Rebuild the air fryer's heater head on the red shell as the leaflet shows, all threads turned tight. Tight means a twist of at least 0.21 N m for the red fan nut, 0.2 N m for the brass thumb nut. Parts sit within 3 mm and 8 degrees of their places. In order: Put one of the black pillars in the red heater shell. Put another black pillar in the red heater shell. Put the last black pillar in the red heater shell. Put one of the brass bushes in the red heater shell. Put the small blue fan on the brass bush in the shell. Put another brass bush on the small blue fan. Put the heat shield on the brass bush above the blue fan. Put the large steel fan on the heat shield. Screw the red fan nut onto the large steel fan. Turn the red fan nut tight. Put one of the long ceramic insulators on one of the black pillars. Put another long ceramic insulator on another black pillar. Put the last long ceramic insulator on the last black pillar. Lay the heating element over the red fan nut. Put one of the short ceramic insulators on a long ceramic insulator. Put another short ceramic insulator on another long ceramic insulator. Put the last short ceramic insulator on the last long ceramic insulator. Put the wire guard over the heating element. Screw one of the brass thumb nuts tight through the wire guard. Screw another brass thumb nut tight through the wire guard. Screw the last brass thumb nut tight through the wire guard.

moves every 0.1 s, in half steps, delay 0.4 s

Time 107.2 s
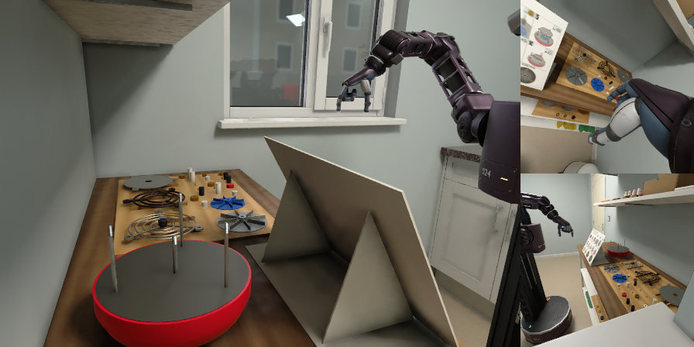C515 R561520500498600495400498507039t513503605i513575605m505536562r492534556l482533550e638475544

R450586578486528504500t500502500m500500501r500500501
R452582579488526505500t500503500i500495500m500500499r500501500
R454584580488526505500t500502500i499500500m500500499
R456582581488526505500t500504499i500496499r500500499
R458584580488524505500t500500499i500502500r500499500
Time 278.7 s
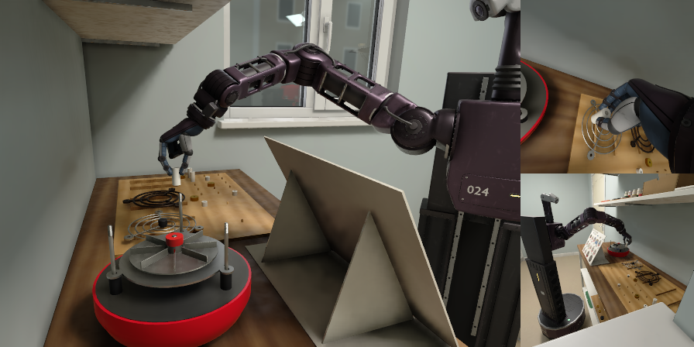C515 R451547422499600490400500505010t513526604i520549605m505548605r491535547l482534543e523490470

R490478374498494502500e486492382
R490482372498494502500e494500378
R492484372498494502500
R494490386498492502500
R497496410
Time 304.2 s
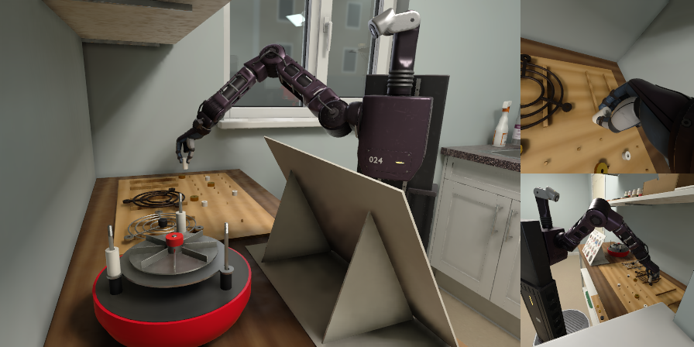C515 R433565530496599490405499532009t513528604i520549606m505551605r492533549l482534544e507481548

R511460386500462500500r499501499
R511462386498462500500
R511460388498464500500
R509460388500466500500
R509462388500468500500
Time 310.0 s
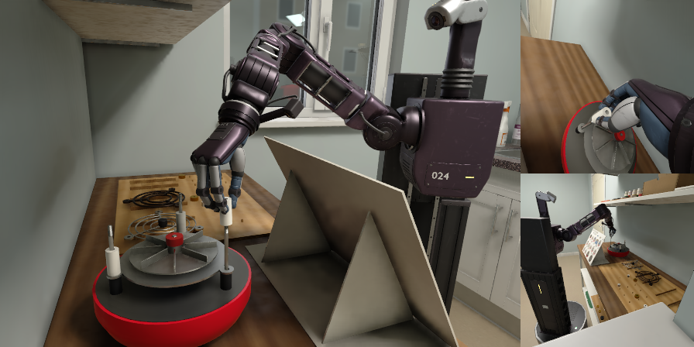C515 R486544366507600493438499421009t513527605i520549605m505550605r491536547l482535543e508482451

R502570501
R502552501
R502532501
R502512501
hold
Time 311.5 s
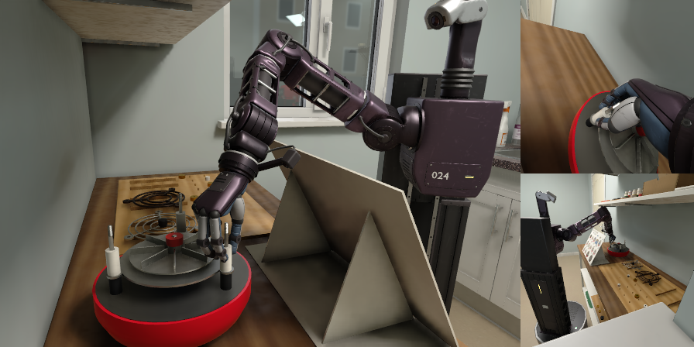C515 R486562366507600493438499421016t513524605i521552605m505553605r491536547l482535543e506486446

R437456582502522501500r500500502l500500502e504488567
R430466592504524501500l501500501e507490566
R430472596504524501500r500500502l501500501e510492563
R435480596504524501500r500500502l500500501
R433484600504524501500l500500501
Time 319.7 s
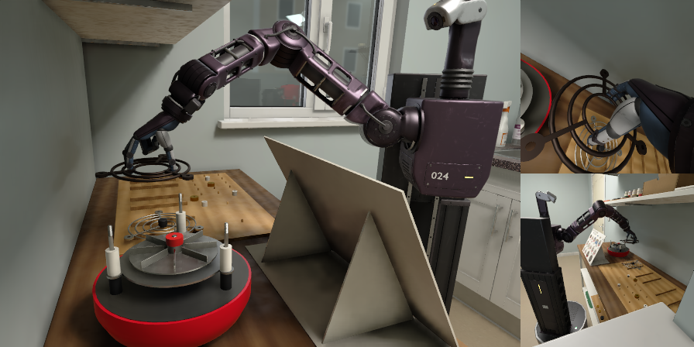C515 R445544413500600501401500484069t513498605i520581606m505580606r492536547l482535543e511477463

R552510393498494499500e497520429
R541514413e497520442
R531514437499496502500e496520456
R518508466
R510502489
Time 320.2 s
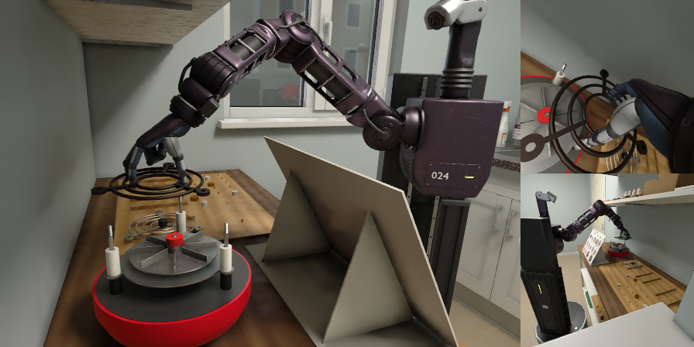C515 R457544386500600501402500481069t512498605i520581605m505580605r492536547l482535543e513478444

R504496501498498499500
hold
hold
hold
hold
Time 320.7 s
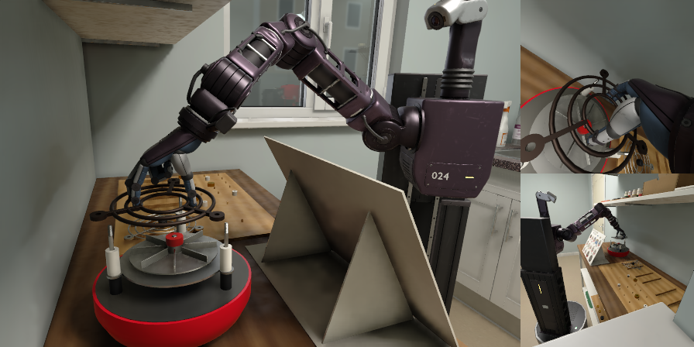C515 R462547374500600501402500479069t512498605i520581605m505580605r492536547l482535543e512480438

hold
R502496505
hold
hold
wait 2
R508502503496500499500
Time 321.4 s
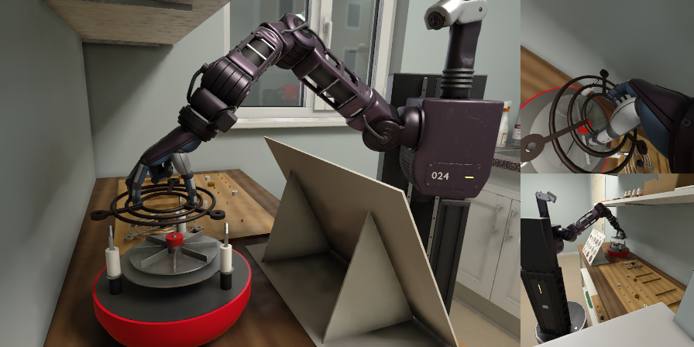C515 R462546375500600500402500478069t512498605i520581605m505580605r492536547l482535543e512480439

R514506503492500497500
R518508504491500497500
R516506503492498497500
R511508504494498498500
R506510502
R502510501
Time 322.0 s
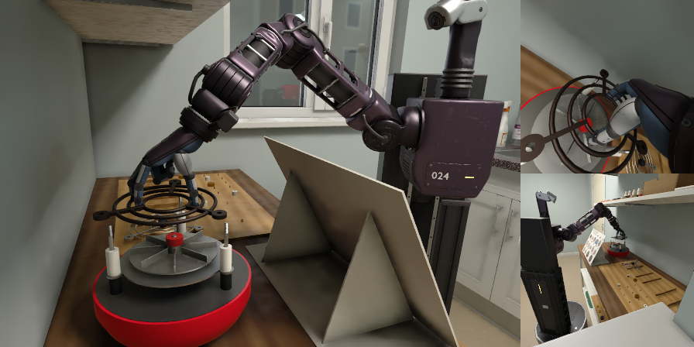C515 R464547375501600497402501478069t512498605i520581605m505580605r492536547l482535543e512480441

R503510499
R504508501
R504508501
hold
R502502501
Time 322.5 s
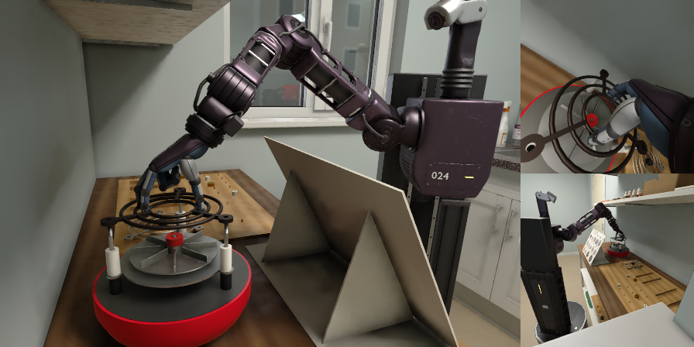C515 R465550375502600494403501478069t512498605i520581605m505580605r492536547l482535543e511480442

hold
hold
hold
R502504501
R502512501
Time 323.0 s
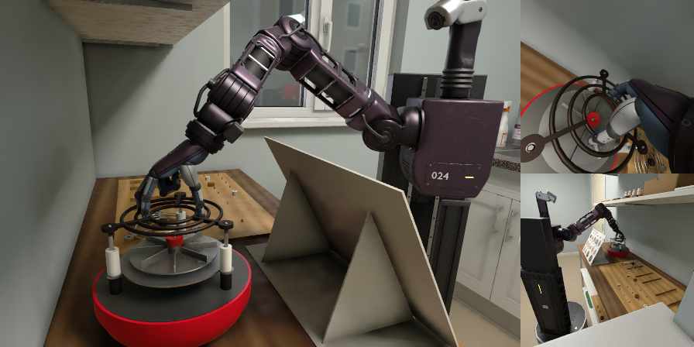C515 R465552375503600494403501478069t512498605i520581605m505580605r492536547l482535543e511481442

R504522501
R504528501
R504526501
R502522501
R502514501
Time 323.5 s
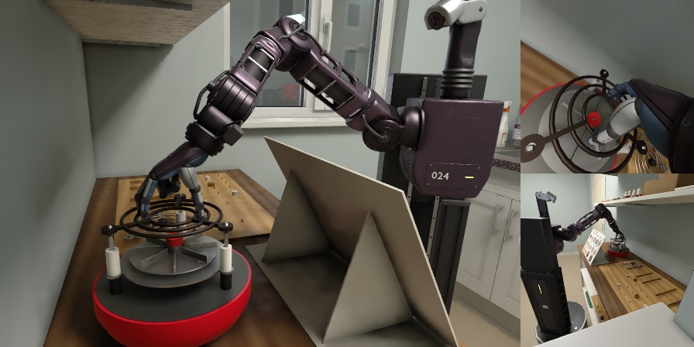C515 R465554375502600494403501477069t512498605i520581605m505580605r492536547l482535543e510482441

R502508501
hold
hold
hold
hold
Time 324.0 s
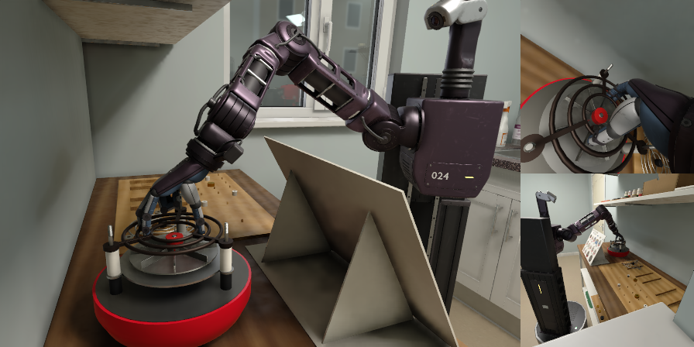C515 R465560375502600494403501477069t512498605i520581605m505580605r492536547l482535543e509484439

R502500501
hold
hold
R504502501t501510501i499494501m501496500
Rt500501500i500500501m500500501
Rt500498500i500502500m500502500
R502500501
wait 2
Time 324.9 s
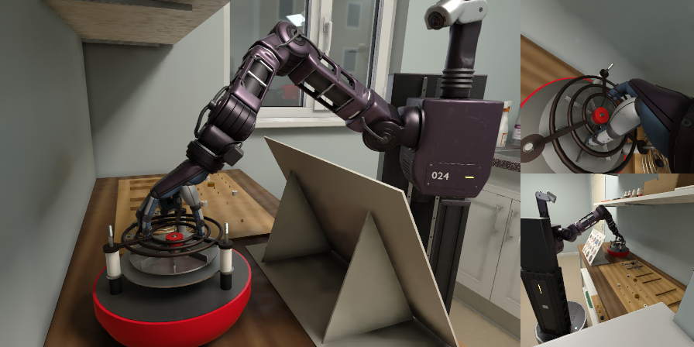C515 R465560375502600494403501478071t512498605i520582606m505581606r492536547l482535543e509484439

R502498501m500501500
R502494501
R502490501
R503486499
R503480499
R504476499
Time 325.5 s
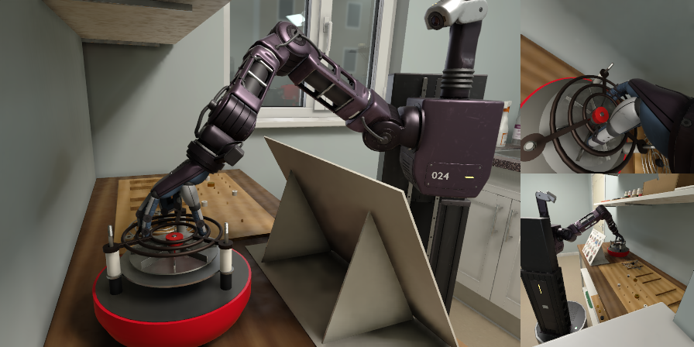C515 R465560375502600494403501477074t512496605i520584605m505582606r492536547l482535543e509484439

R504478501t500501500
Rt501500500i500501500m500502500r500500501l501498502
Rt500499500r500498505l501498503
Rt500498500r500499504l500499505
Rl500500503
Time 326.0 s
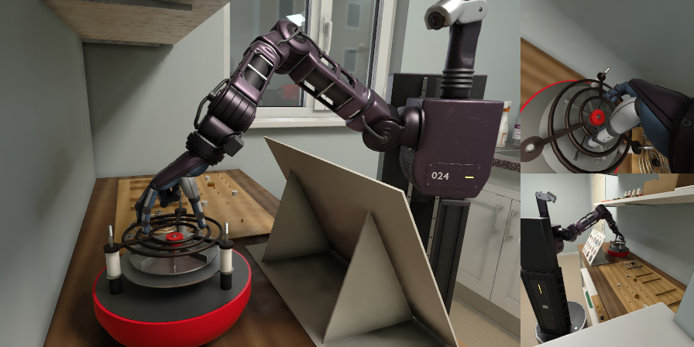C515 R465555375502600494403501477074t512496605i520583605m505582606r492536547l482535543e510482441

R502496501t500504500i500494500m500495500r500500504l500500504e504496495
R502484501t500510500i500488500m500489500
R500468506500498500500t500510500i500489500m500489500
R499452527500490500500t500509500i500489500m500488500
R495448556500482500500t500508500i500496500m500495500
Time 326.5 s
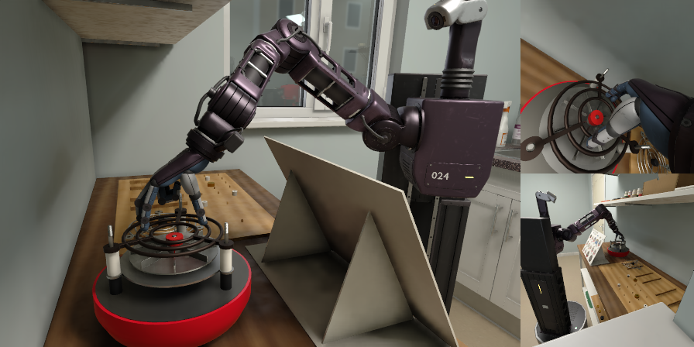C515 R465555375503600494403501478074t512496605i520582606m505583606r492534552l482533548e510482441

R491462586500478500500t500502500i500496500m500495500
R488486606500478500500t500501500e493502616
R486508614500478500500t500501500e498510614
R484518613500478500500e505514608
R479524614500478500500e507520600
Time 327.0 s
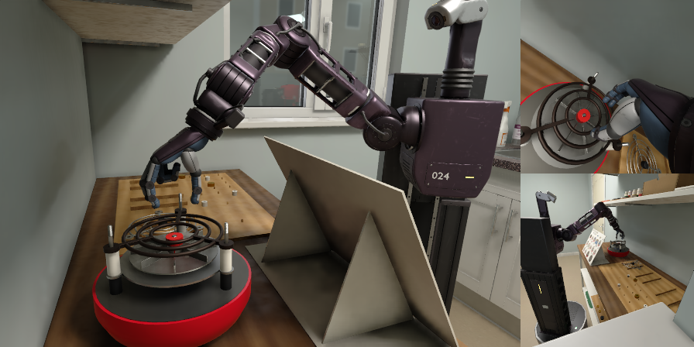C515 R464546384503600494405501468047t512509605i520569606m505569606r492534555l482533550e510479454

R478526611500480500500t500500499i500499499m500499499e511522591
R480532612501482498500t500505499i500496499m500497499r500500499l500500499
R480534612501482498500t500502500i500499500m500499500r499500500l500499500
R481534610500480500500i500502500m500501500
R481534610502480501500t500499500r500500501
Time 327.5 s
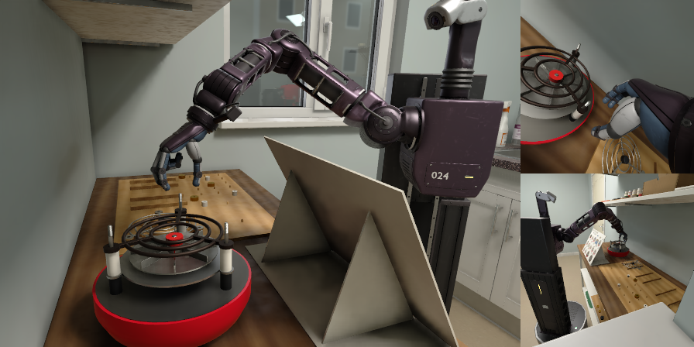C515 R459550412504600493413501451044t512510605i520567605m505567605r492534555l482533550e511482480

R483536610502480501500
R485536609502480501500l500501500
R487536610500480500500
R491534609500480500500
R496534609500480500500
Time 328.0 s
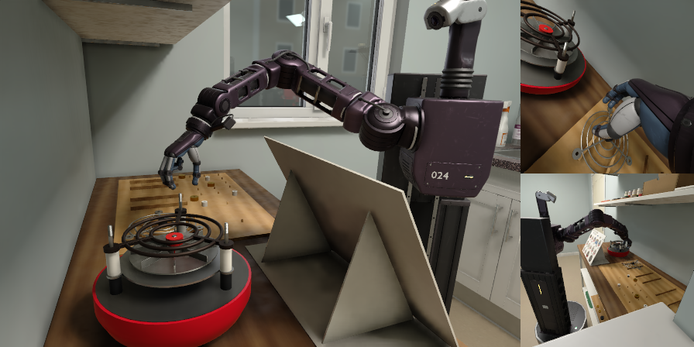C515 R454559439506600494422501438042t512512605i520567605m505567605r492534555l482532550e515494501

R500534608500480500500
R502534611500480500500
R506534610502478501500
R511534608502478501500
R517534603500476500500
